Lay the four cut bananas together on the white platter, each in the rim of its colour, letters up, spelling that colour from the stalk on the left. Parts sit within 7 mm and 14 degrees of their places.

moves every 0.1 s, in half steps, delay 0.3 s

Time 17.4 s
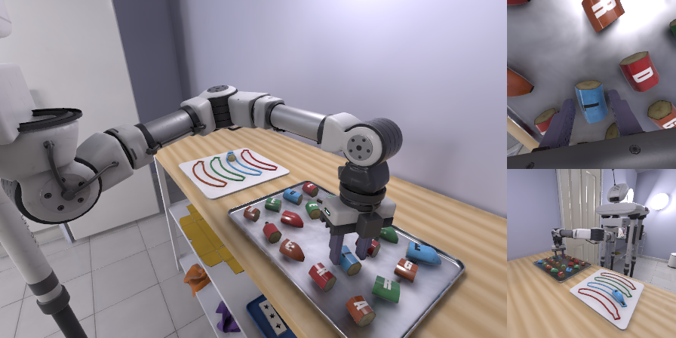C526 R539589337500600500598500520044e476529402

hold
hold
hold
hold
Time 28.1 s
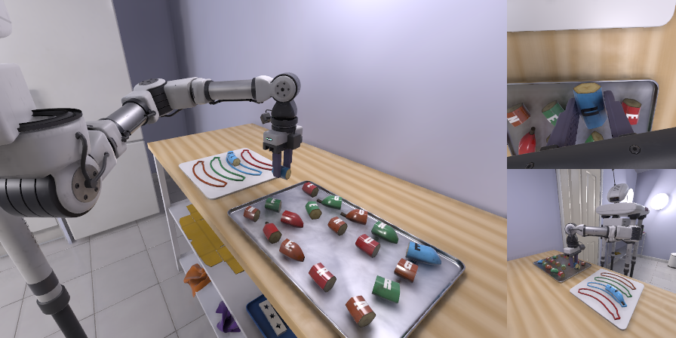C526 R512575408500600500571500570032e421526425

R443500578
R443502578500502500500
R447506573
R451510569501502501500
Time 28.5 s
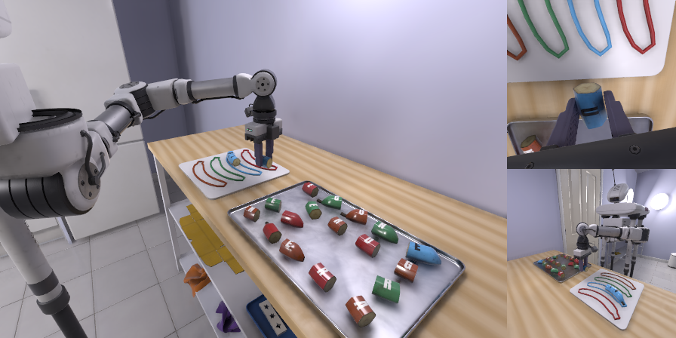C526 R500575424501600500572500569032e408528425

R456514560501502501500
R463518550
R473516535500502500500
R483512525
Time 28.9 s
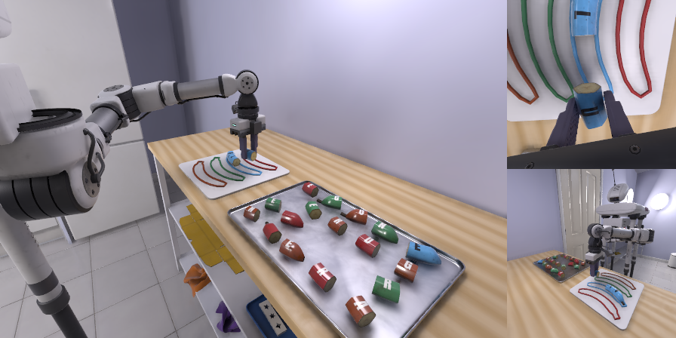C526 R489576440500600500574500568032e399530424

R492506512
hold
hold
hold
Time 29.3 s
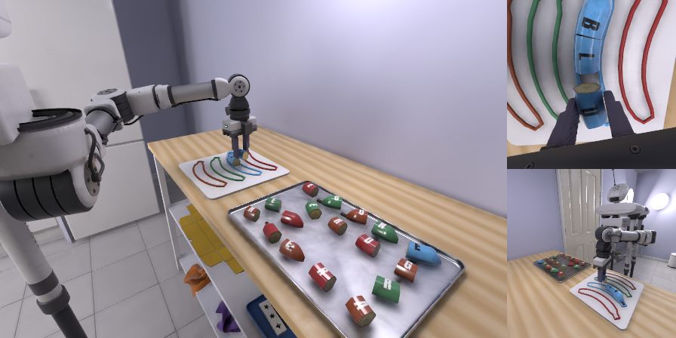C526 R484579447500600500574500567032e396531424

hold
R501512499
R501526499
R499536501
R497536503500502500500
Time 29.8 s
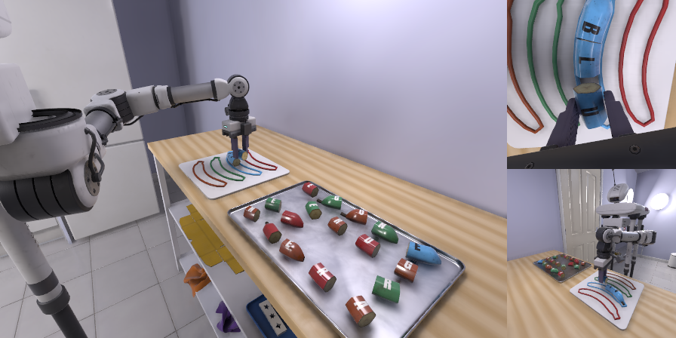C526 R484580447500600500574500567032e396532424

R497530503500504500500
R499520501500502500511
R499510501
R499504501500496500500
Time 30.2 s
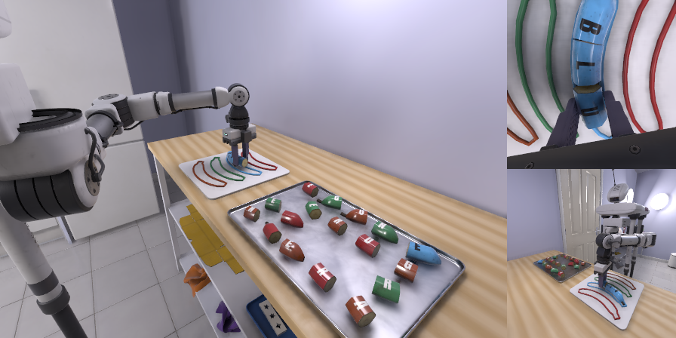C526 R483587447500600500575500566032e396535424

hold
hold
R500500500
hold
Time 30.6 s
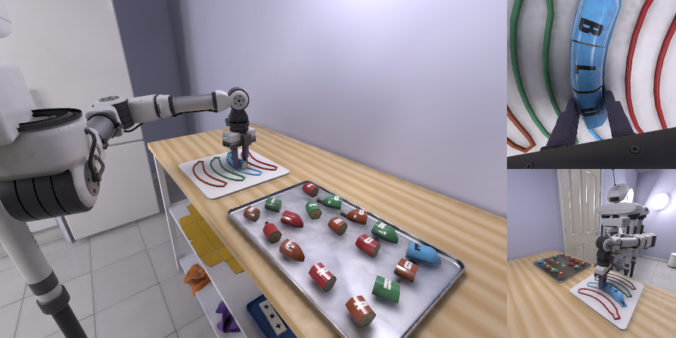C526 R483589448500600500574500567042e396536424

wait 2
R500486500
R500470500
R503456497
R508450491
R522454476500498500500
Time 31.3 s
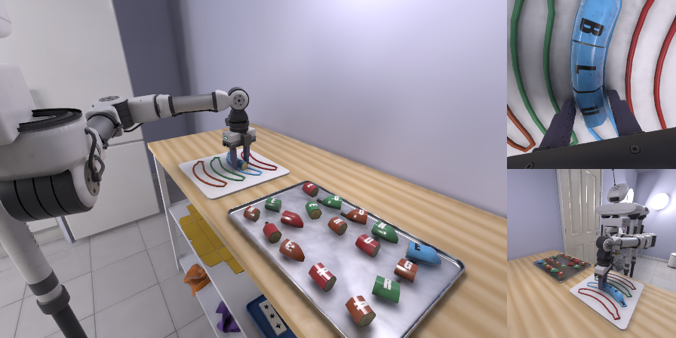C526 R483587448500600500574500567043e396534424

R536466457500496500500
R552478439500494500500
R562486429500494500500
R567494423500492500500
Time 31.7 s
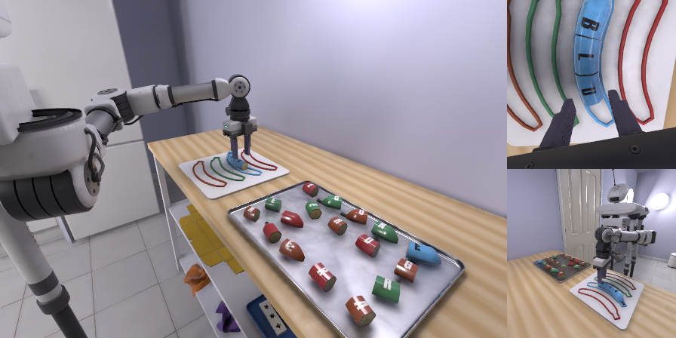C526 R486577444500600500573500568043e399529424

R570500420500492500500e564496504
R570500420500492500500e571498502
R570500420500494500500
R570500420500494500500
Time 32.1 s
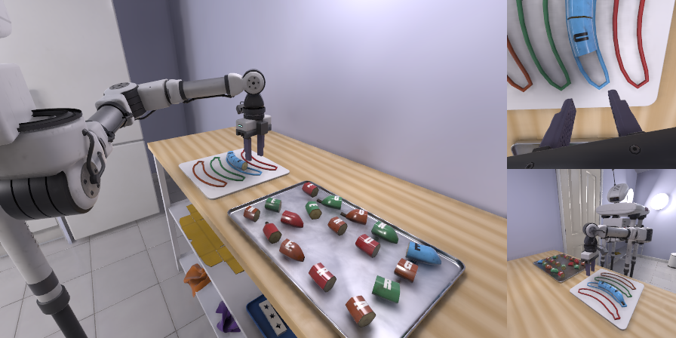C526 R500575429500600500570500572043e411527425

R571500419500492500500
R571500419499492499500
R570500420499492499500
R569500422500492500500
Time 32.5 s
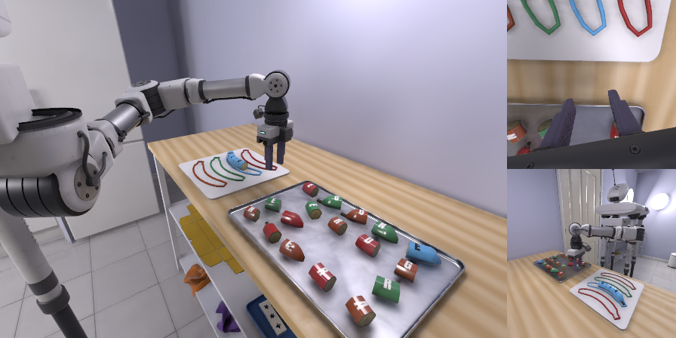C526 R515575411500600500566500575043e428525424

R571500422500492500500
R573500420501494499500
R570500420501494499500
R570500420499492499500
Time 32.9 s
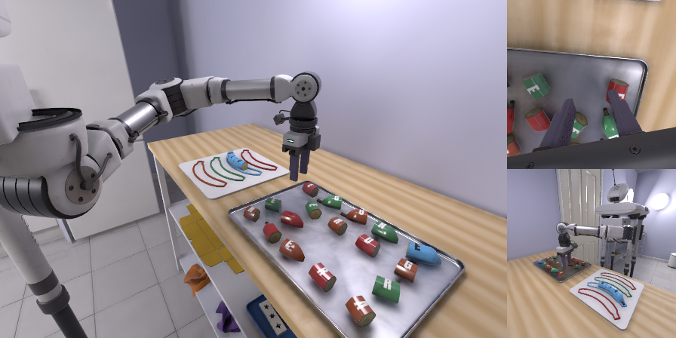C526 R529575394499600500561500579043e446524419

R570500420499492499500
R570502420500492500500
R570500420501492499500
R570500420501494499500
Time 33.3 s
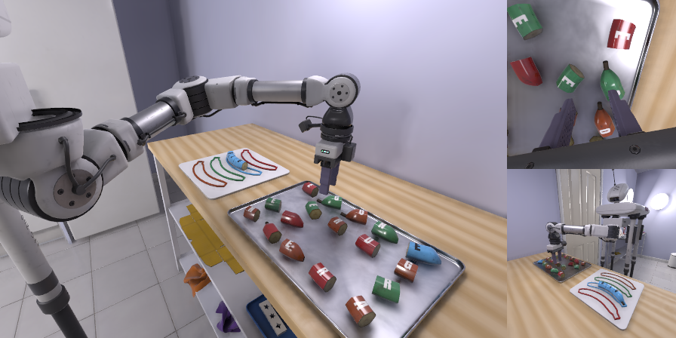C526 R545575377500600500557500582043e463523410

R570500420501494499500
R567506423499492499500
R563510428499492499500
R555518439
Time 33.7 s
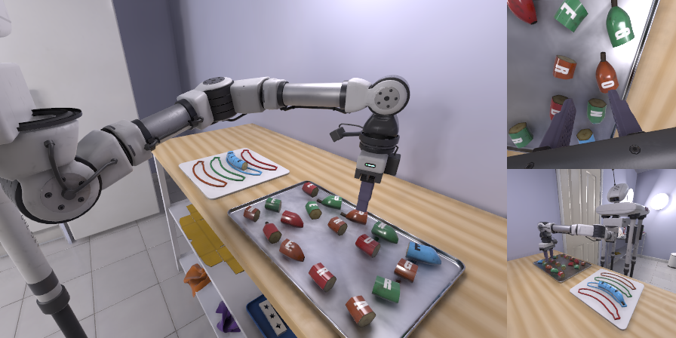C526 R560575359499600500552500585043e480523396

R546522447501496499500
R532520462
R522514476
R511508491
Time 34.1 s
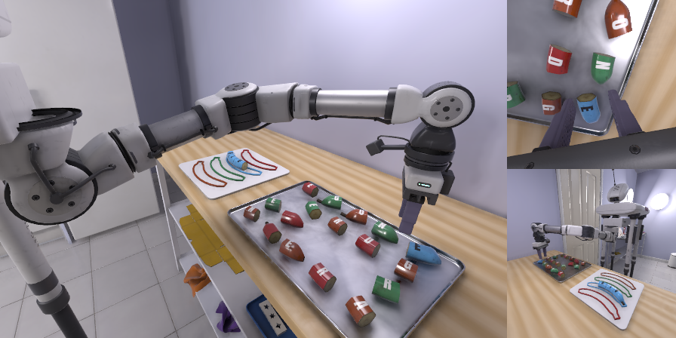C526 R572578345499600500548500587043e492526381

R503504497500498500500
hold
hold
R500518500499502499500
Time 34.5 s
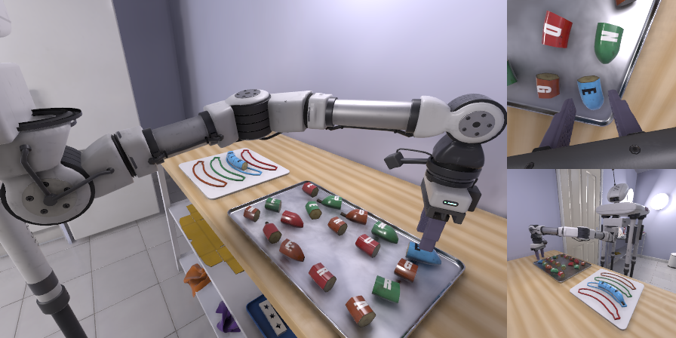C526 R576580340500600500547500588043e494527377

R499536501
R499546501
R500540500500500500488
R500526500
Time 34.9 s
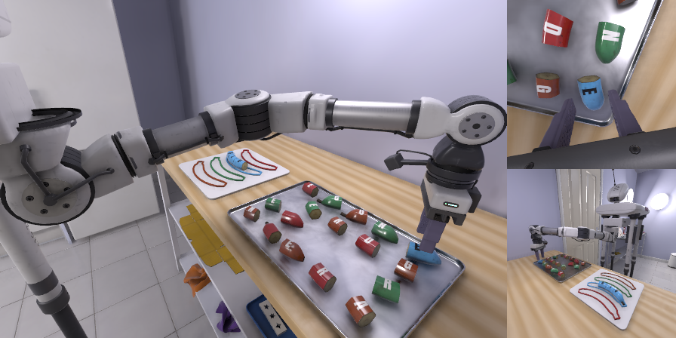C526 R576583340500600500547500588043e494529379

R500510500
hold
R500500500
hold
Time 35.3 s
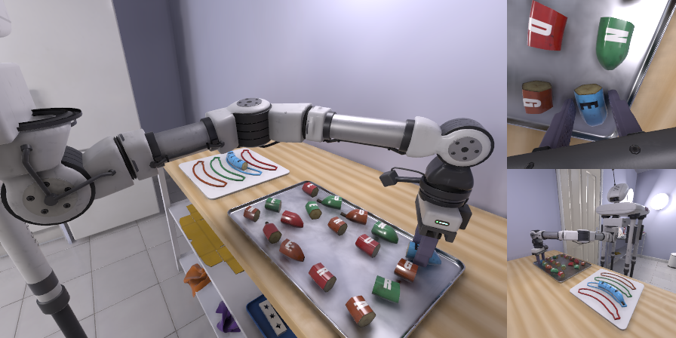C526 R576590340500600500547500588042e494532379

hold
R500486500
R500472500
R497456503
R493448507
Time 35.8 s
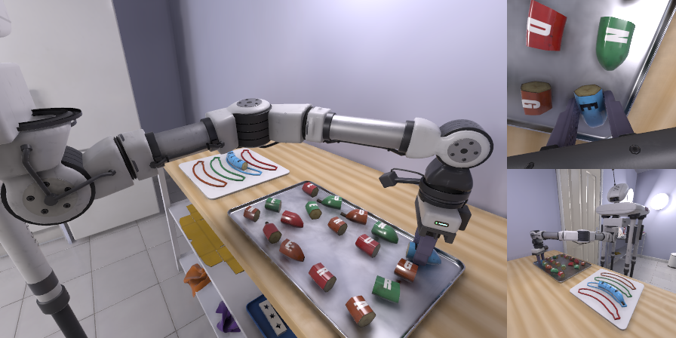C526 R576590340500600500547500588032e494532379

R480452525
R464464543500502500500
R449472562
R440476572
